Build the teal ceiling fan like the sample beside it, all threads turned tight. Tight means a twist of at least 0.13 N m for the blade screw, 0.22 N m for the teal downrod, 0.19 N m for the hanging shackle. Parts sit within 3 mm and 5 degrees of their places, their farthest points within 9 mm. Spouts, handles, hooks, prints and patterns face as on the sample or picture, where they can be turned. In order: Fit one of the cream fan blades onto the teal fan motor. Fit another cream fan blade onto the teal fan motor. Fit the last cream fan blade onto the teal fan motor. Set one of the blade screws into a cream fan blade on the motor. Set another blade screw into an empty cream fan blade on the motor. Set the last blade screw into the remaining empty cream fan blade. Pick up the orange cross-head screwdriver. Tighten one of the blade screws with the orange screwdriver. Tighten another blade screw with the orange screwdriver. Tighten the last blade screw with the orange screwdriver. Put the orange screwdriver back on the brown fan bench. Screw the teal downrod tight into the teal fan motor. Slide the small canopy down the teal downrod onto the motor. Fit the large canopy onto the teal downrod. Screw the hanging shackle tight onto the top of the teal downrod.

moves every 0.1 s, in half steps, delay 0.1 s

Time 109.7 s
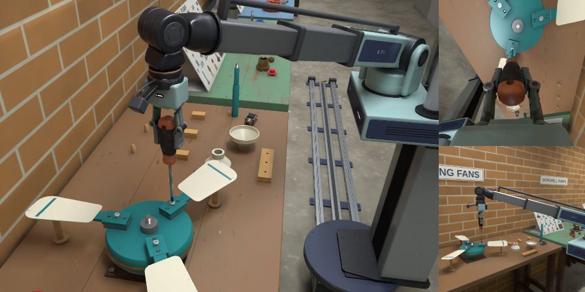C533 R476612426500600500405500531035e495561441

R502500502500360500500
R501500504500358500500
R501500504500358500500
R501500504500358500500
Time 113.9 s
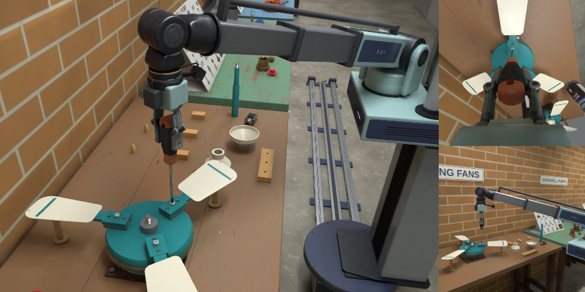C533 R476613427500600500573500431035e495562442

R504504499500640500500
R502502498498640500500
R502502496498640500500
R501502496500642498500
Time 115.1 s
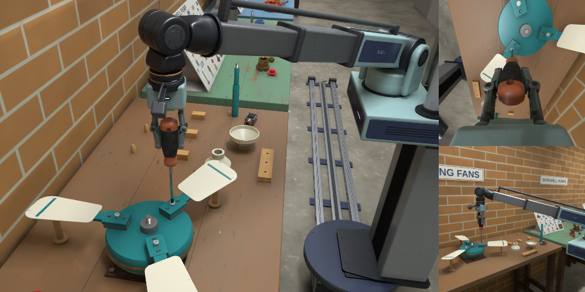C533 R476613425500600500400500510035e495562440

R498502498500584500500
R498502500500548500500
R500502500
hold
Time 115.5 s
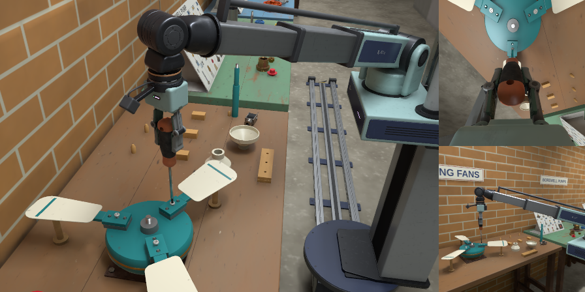C533 R476614425500600500421500561035e495562440

R500502500500502500500
hold
hold
hold
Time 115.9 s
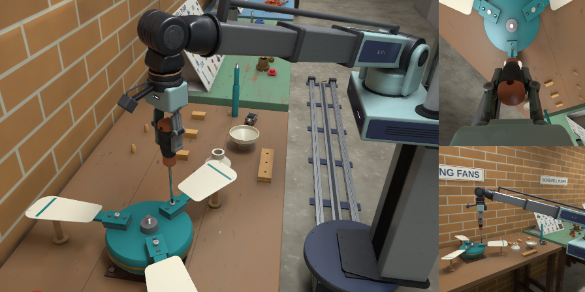C533 R476614425500600500423500564035e495563440

R500496500500482500500
R500492500500462500500
R502490500500424500500
R504492501500392500500
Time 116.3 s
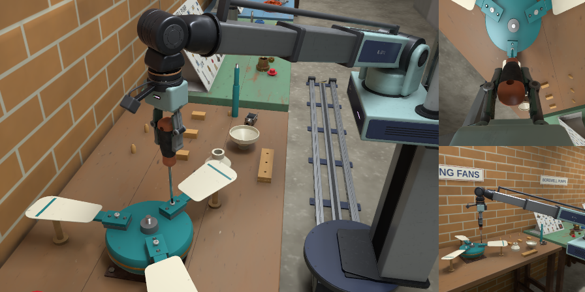C533 R476613425500600500415500553035e495562440

R504498502500370500500
R504500502500362500500
R502500502500360500500
R501500504500358500500
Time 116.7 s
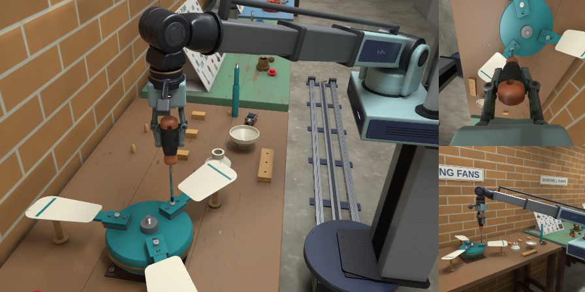C533 R476612426500600500402500481035e495561441

R501500504500358500500
R501500504500358500500
R499498504500360500500
R498498504500360500500
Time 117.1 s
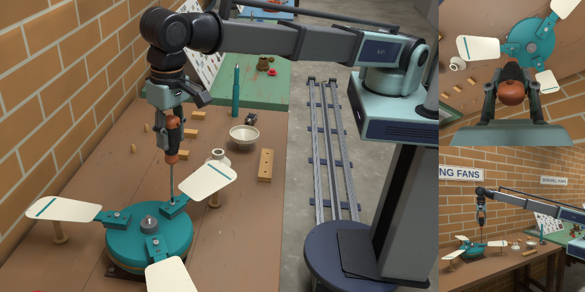C533 R477612426500600500448500415035e496562441

R498500504500358500500
R498500504500358500500
R498500502502358500500
R496500501502358500500
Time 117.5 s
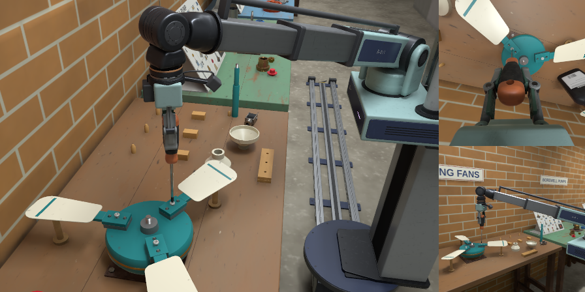C533 R476612427500600499528499404035e495562442

R496500499500358500500
R496500499500358500500
R496498499500358500500
R496498499500358500500
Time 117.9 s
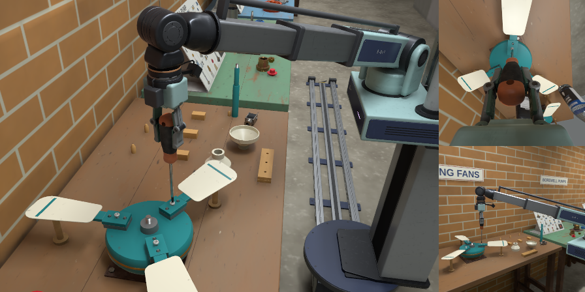C533 R476612427500600500590500456035e495562442

R496500498500358500500
R498500498500360500500
R499500496500360500500
R499500496500364500500
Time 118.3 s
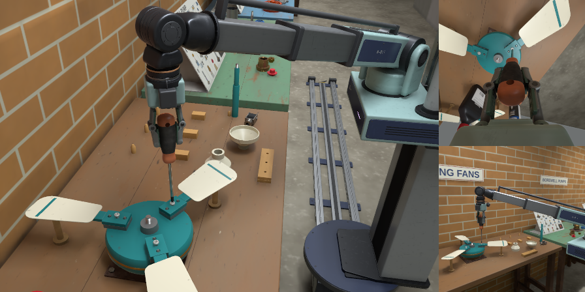C533 R475612426500600500593500537035e494561442

R501506496500388500500
R500510498500422500500
R500510500500472500500
R500504500500520500500
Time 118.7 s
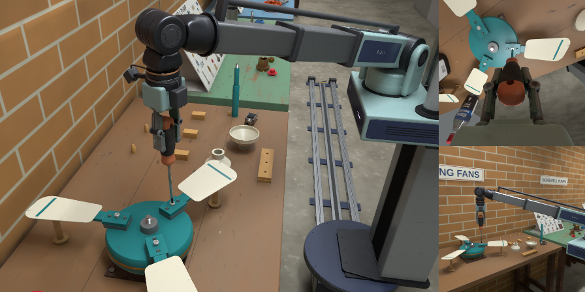C533 R475614426500600500555500584035e494562441

R500502502500570500500
R502502502500608500500
R501502504500630500500
R501502504500638500500
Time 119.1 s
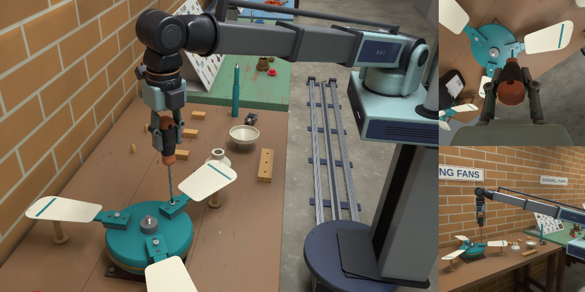C533 R475614426500600500583500555035e494562441

R502502502500640500500
R504502502500640500500
R504502501500640500500
R504504501500640500500
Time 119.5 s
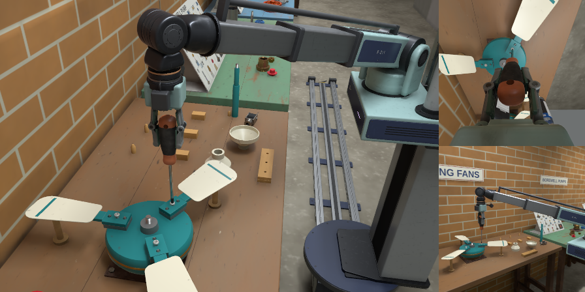C533 R475614427500600500597500476035e494563442

R504504501500640498500
R504504499500642498500
R504502499500642498500
R504502499500640500500
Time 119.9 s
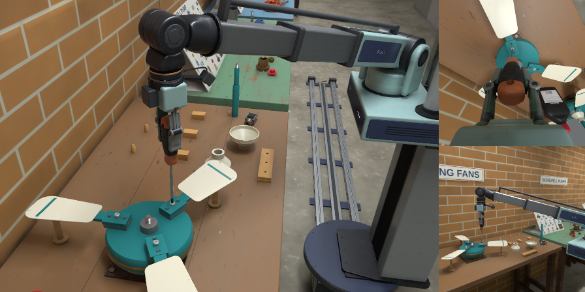C533 R476614427500600500548500412035e495563442

R502502496500640500500
R502502496500640500500
R501502496500640500500
R501504496498640500500
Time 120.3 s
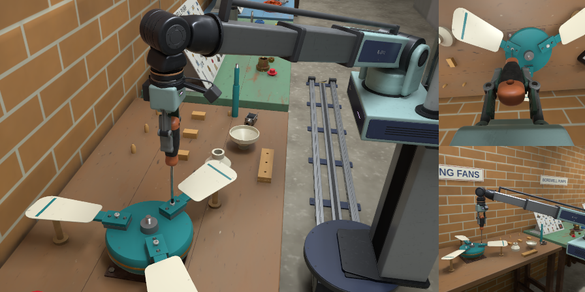C533 R477614426500600500468500405035e496563441

R501504496498640500500
R499504496498640500500
R499502496500640500500
R497502496500642498500
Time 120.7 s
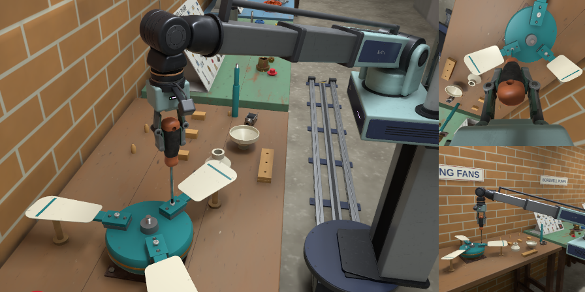C533 R477614426500600500409500459035e496563441

R496502498500642500500
R496502498500636500500
R498502500500612500500
R498502500500584500500
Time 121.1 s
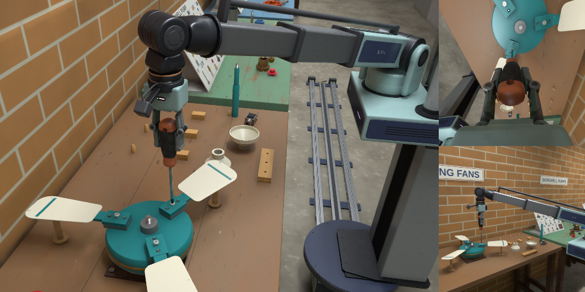C533 R476614425500600500408500538035e495563440

R498502500500548500500
hold
R500502500500508500500
hold
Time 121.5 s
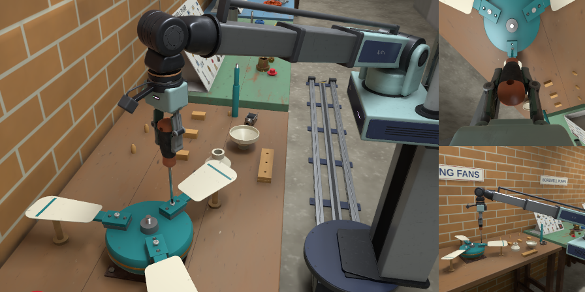C533 R476614425500600500422500563035e495563440

hold
hold
R500496500500482500500
R500492500500460500500
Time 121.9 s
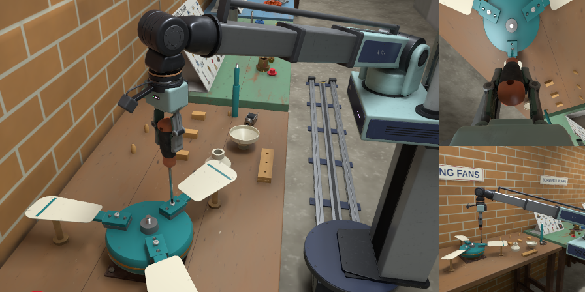C533 R476614425500600500423500563035e495563440

R502490500500424500500
R504492501500392500500
R504496501500370500500
R504500502500362500500
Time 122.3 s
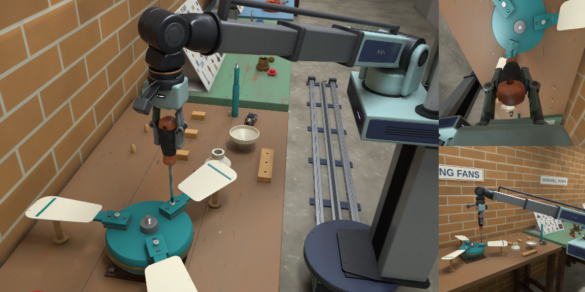C533 R476613425500600500402500522035e495562441

R502500502500360500500
R501500504500358500500
R501500504500358500500
R501500504500358500500
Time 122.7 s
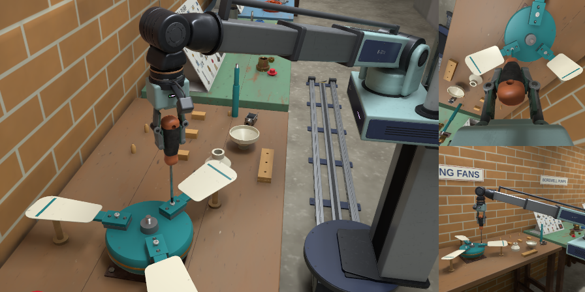C533 R477613426500600500418500443035e496562441

R499500504500358500500
R498500504500358500500
R498500504502358500500
R498500504502358500500
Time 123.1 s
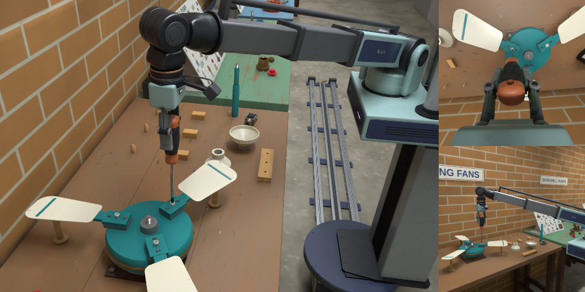C533 R476613426500600499487499401035e495562442

R498498502500358500500
R496498501500360500500
R496498499500360500500
R496500499500358500500
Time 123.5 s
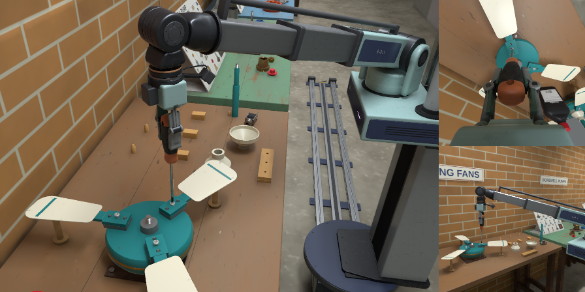C533 R476613427500600500565500424035e495562442

R496500499500358500500
R496500499500358500500
R496500498500358500500
R498500498500358500500
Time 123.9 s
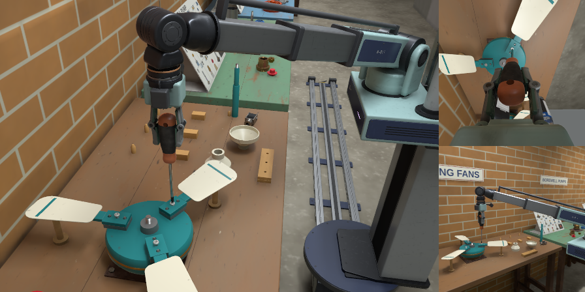C533 R475613427500600500600500497035e494562442

R499500496500358500500
R499500496500364500500
R501504496500388500500
R500510498500422500500
